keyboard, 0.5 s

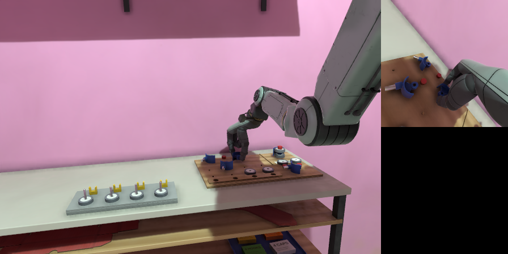R 173 342 949, 0 100 0, -49 0 87, 17, tips 20 31 149, 20 82 150, 8 52 90, -13 48 80. Base. Camera 378, -1 23 97, 100 4 0

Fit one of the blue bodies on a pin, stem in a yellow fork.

> a2 r15 s1 x16 thumb 0 3 -2 index 1 -2 -2 middle 0 0 -7 ring 0 0 -7
